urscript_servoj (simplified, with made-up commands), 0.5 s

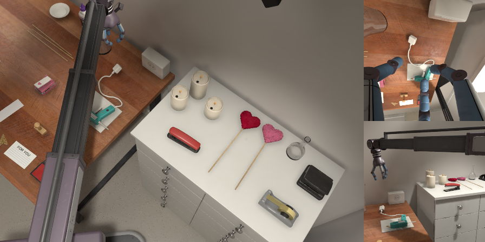R joints 9 271 271 -6 -100 148, 975 -173 282, -19 -7 -98, -90 -38 20, 49, tips 0 -54 147, 18 11 147, -18 11 147. Torso joints 824. Camera -27 -281 1509, 43 -11 -90, -11 -99 6
servoj([0.1592, 0.271, 0.271, -0.1009, -1.7436, 2.5760])
rq_move(168)
set_thumb([0.000, -0.054, 0.147])
set_index([0.018, 0.011, 0.147])
set_middle([-0.018, 0.011, 0.147])
set_torso([0.824])

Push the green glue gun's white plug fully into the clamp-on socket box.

servoj([0.1606, 0.270, 0.270, -0.0958, -1.7350, 2.5756])
set_index([0.018, 0.010, 0.147])
set_middle([-0.018, 0.010, 0.147])
set_torso([0.766])
